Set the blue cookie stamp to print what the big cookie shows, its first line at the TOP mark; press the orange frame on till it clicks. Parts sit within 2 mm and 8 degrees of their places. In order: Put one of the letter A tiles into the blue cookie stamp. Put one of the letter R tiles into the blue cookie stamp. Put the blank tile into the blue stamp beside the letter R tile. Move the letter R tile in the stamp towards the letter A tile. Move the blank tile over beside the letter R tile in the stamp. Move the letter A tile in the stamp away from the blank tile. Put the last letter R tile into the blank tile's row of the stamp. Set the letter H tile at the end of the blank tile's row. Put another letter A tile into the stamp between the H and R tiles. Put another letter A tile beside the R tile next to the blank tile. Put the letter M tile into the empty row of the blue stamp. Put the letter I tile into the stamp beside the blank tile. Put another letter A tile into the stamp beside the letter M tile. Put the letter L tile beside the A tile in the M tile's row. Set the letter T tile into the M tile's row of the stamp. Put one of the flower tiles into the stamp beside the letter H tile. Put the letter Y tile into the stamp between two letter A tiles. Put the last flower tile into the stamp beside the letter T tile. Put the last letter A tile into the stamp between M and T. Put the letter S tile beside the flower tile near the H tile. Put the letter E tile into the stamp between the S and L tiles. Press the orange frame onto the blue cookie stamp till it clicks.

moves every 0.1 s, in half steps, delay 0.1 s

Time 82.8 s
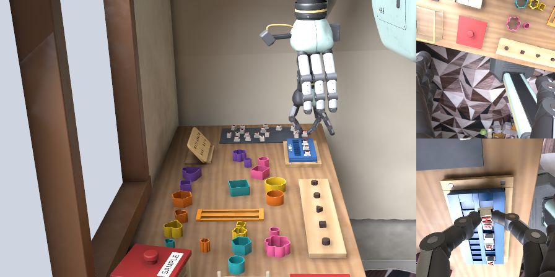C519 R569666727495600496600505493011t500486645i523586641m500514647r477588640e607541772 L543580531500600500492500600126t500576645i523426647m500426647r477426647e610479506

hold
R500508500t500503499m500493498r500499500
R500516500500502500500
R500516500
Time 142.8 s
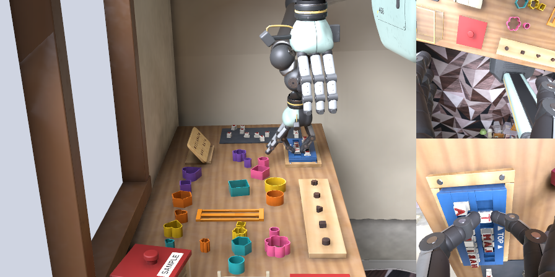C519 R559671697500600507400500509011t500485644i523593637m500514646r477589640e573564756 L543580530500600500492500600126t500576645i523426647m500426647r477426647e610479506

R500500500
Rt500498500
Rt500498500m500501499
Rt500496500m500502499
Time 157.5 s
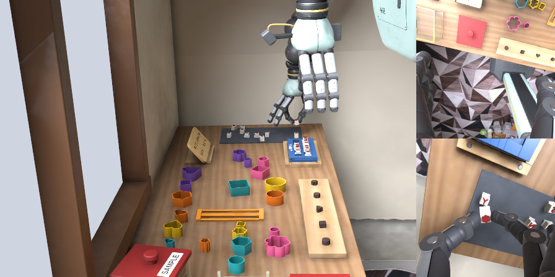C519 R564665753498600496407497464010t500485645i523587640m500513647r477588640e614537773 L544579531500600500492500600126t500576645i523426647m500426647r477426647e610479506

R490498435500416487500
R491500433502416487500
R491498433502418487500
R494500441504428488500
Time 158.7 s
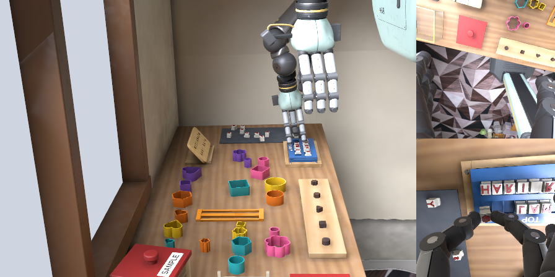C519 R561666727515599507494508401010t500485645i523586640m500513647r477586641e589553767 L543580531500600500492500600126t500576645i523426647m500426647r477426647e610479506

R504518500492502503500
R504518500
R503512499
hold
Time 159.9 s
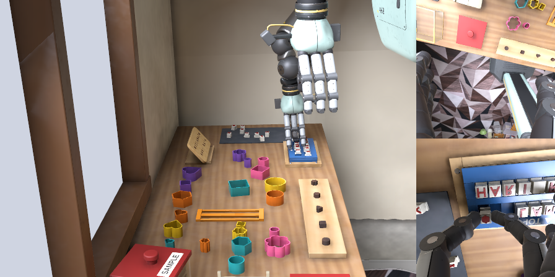C519 R561671727505600497492498400010t500485645i523586640m500513647r477586641e595551769 L543580531500600500492500600126t500576645i523426647m500426647r477426647e610479506

Rt500499500m500501500
hold
Rt500499500
R501498498t500498500m500501500
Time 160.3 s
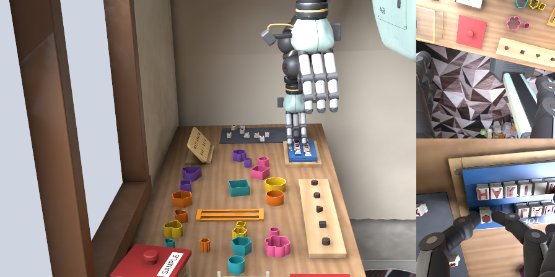C519 R561671727501600495492495400012t500485645i523586640m500515647r477586641e599548770 L543580531500600500492500600126t500576645i523426647m500426647r477426647e610479506

Rt500496500m500503500
Rt500495500
Rt500497500i500505497m500503500r500505497
Ri500509494r500510493
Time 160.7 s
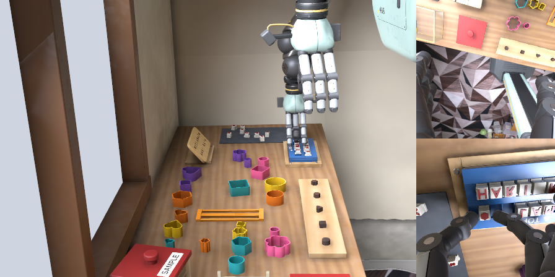C519 R561671727501600495492495400019t500481645i523586640m500517647r477586641e599548770 L543580531500600500492500600126t500576645i523426647m500426647r477426647e610479506

hold
Ri500506496
hold
R503494499
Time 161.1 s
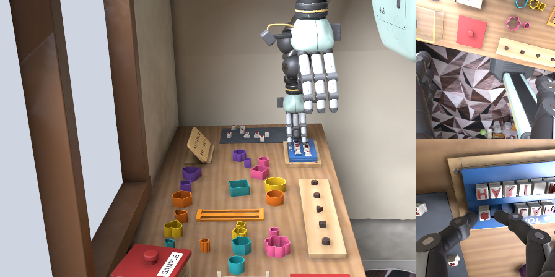C519 R561671727501600495492495400020t500480645i523595635m500518647r477596634e599548770 L543580531500600500492500600126t500576645i523426647m500426647r477426647e610479506

R503490499
Ri500503498r500503498
Ri500504497r500504497
Ri500505497r500505496
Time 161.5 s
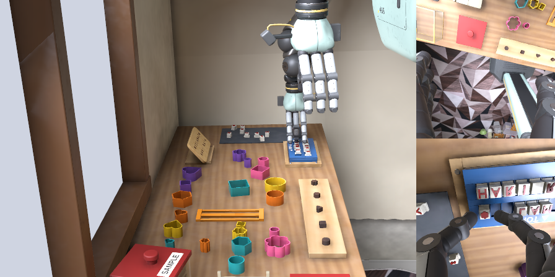C519 R561670727501600495492495400021t500480645i523598633m500518647r477598633e600547771 L543580531500600500492500600126t500576645i523426647m500426647r477426647e610479506

hold
R500496500i500502498
R500484500
R501472503i500503498r500501499
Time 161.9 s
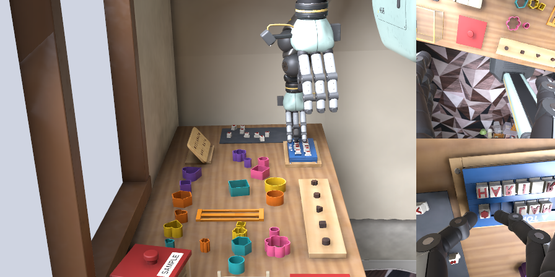C519 R561670727501600495492495400021t500480645i523601631m500518647r477601630e600547771 L543580531500600500492500600126t500576645i523426647m500426647r477426647e610479506

R506478519i500503498
R511490541499500502500
R513498567499498502500i500501499
R513500585
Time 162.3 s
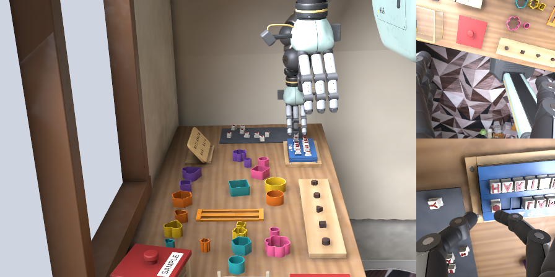C519 R562666734501600494492494400021t500480645i523602630m500518647r477602629e604544772 L543580531500600500492500600126t500576645i523426647m500426647r477426647e610479506

R512504582501498503500
R511510566i500502498
R510520543
R505526525
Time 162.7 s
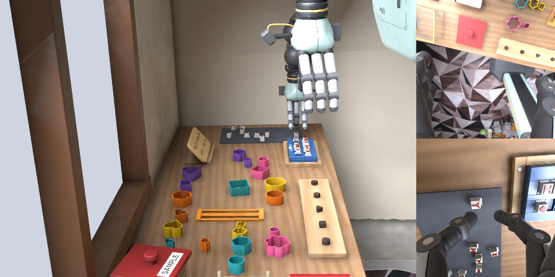C519 R564668750499600495494495400021t500480645i523601631m500518647r477602629e611539773 L543579531500600500492500600126t500576645i523426647m500426647r477426647e610479506

R502518510500498500500
hold
hold
hold
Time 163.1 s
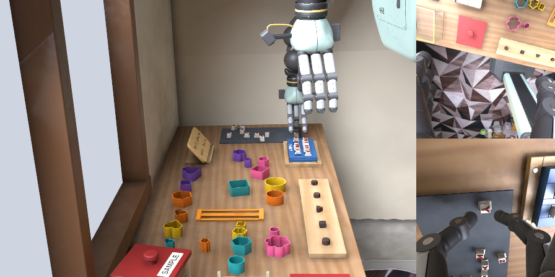C519 R564671752500600494495494400021t500480645i523601631m500518647r477602629e609540772 L543580531500600500492500600126t500576645i523426647m500426647r477426647e610479506

hold
R504510497500502500500
R504522497500504500500
R503524499
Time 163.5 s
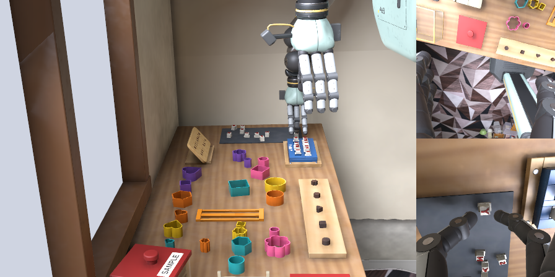C519 R565673752500600494494494400021t500480645i523601631m500518647r477602629e609540772 L543580531500600500492500600126t500576645i523426647m500426647r477426647e610479506

R502516501t500501500i500502498m500497500
R503508499t500505500m500494500
hold
Rt500505500
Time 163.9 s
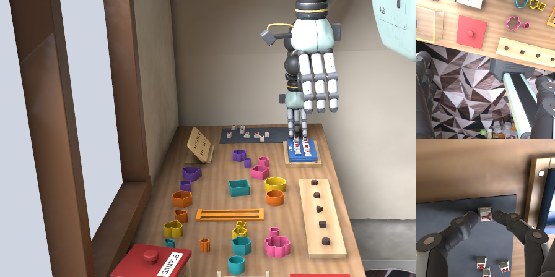C519 R565675752500600493493493401015t500482645i523604628m500515647r477602629e607542772 L543580531500600500492500600126t500576645i523426647m500426647r477426647e610479506

Rt500503499i500498502m500494498r500499501
Rt500504499i500495504m500492497r500495504
Ri500493506m500492497r500494505
R501498498r500494505
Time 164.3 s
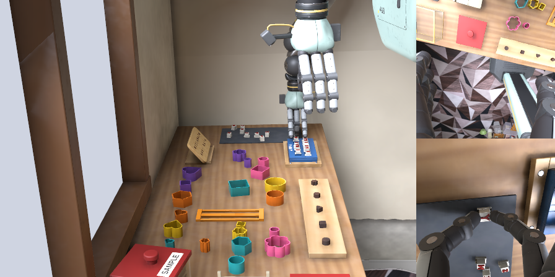C519 R565676752500600493493493401010t500484645i523604628m500512647r477600631e607542772 L543580531500600500492500600126t500576645i523426647m500426647r477426647e610479506

R501490498i500494505r500494505
R501478498t500505498i500494505r500493505
R502466496504502500500i500494505r500493505
R504456479501516498500i500494505
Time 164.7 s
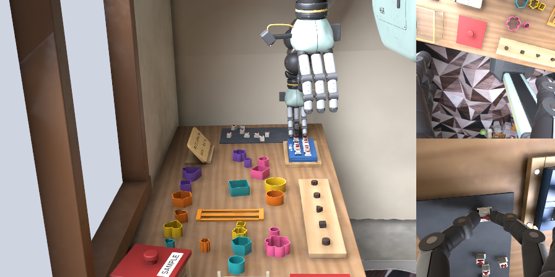C519 R565673752500600493493493400010t500484645i523599632m500512647r477593636e608541772 L543580531500600500492500600126t500576645i523426647m500426647r477426647e610479506

R503450459499534497500i500494505r500496502
R504462435496554496500
R504482417493568496500
R505494411491574495500i500501499r500499501
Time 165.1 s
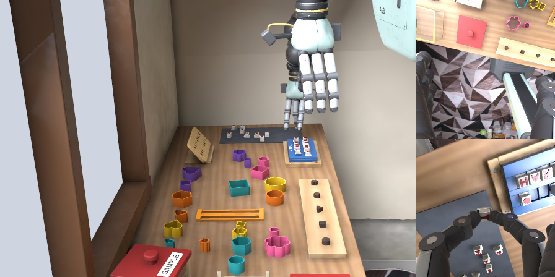C519 R565664741500600492462492408010t500485645i523592638m500512647r477587640e611538773 L543579531500600500492500600126t500576645i523426647m500426647r477426647e610479506

R506498409490578497500
R507498407490578497500
R507498407489578499500
R506500409488578501500
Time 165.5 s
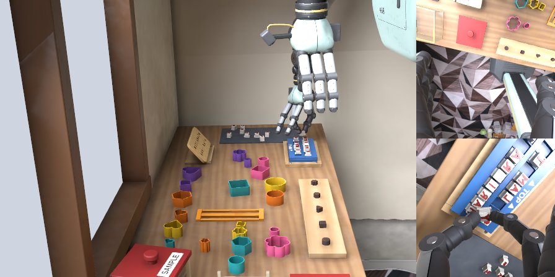C519 R566664721496599486418489444010t500485645i523591639m500512647r477587641e608541772 L543580531500600500492500600126t500576645i523426647m500426647r477426647e610479506

R507500411489576504500
R508500423491564504500
R507504437492554503500
R504508457495536502500
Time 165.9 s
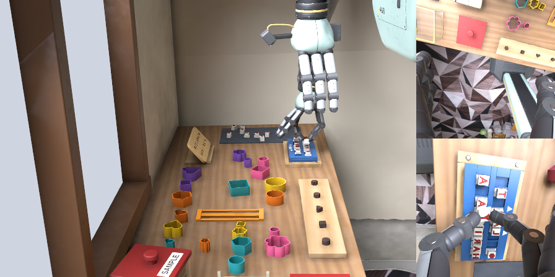C519 R567664703486598484401485494010t500485645i523591639m500512647r477586641e603547771 L543580531500600500492500600126t500576645i523426647m500426647r477426647e610479506

R503510477497520501500e479516494
R503506490499510502500
hold
R504500500
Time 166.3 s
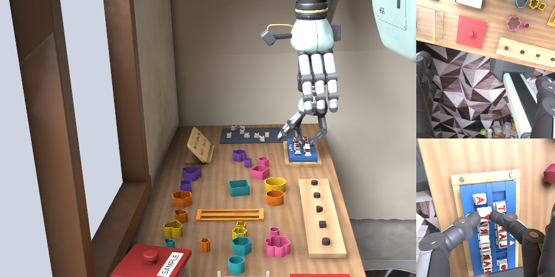C519 R567666698483597484402484509010t500485645i523590639m500512647r477586641e599550770 L543580531500600500492500600126t500576645i523426647m500426647r477426647e610479506

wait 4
R502500501
hold
hold
hold
R503508499
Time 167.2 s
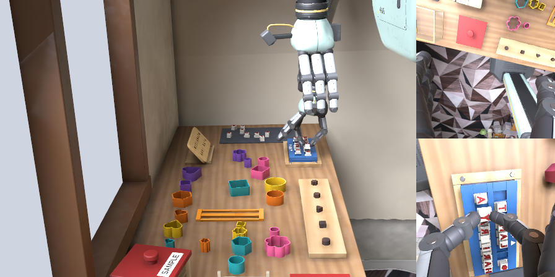C519 R567666699483597484402484508010t500485645i523590639m500512647r477586641e599550770 L543580531500600500492500600126t500576645i523426647m500426647r477426647e610479506

R503516499498502499500
R503514499
R501510498
hold
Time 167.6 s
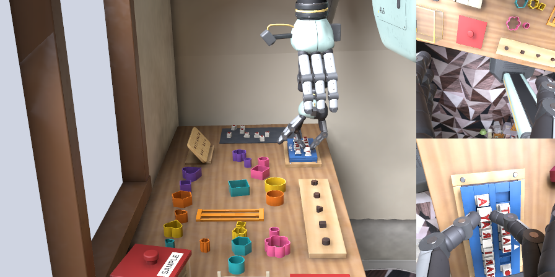C519 R567669698483597484402485509010t500485645i523590639m500512647r477586641e598552770 L543580531500600500492500600126t500576645i523426647m500426647r477426647e610479506

R502502501
R504500504
R507500504
R504502500504500497500
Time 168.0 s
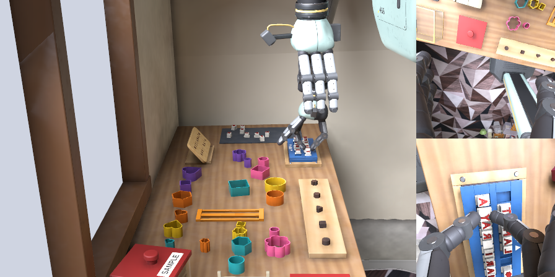C519 R567670699483597484402484509010t500485645i523590639m500512647r477586641e598552770 L543580531500600500492500600126t500576645i523426647m500426647r477426647e610479506

R501504498510500494500
R498504495519500489500
R496504494524500488500t500503499i500502498m500495499
R496502496518502491500t500501500i500501499m500498500
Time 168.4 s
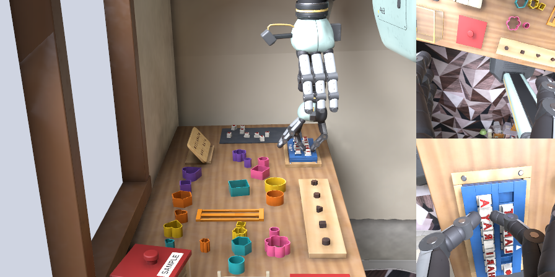C519 R567671698489599493401489508010t500485645i523590639m500512647r477586641e593556767 L543580531500600500492500600126t500576645i523426647m500426647r477426647e610479506

Rt500499500i500501500m500500499
R504498500m500501500
Rt500499500
R502498501t500499500m500501500
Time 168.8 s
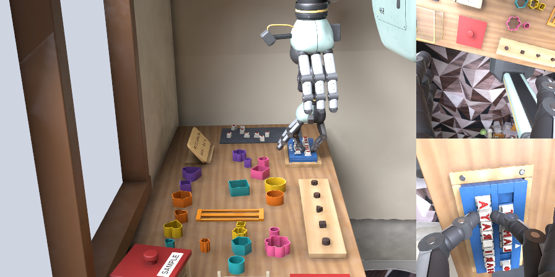C519 R567671698492600498401492509013t500483645i523590639m500514647r477586641e586560764 L543580531500600500492500600126t500576645i523426647m500426647r477426647e610479506

Rt500497500i500499501m500503500
Rm500504500
Ri500504497m500504500r500505497
Rm500505500
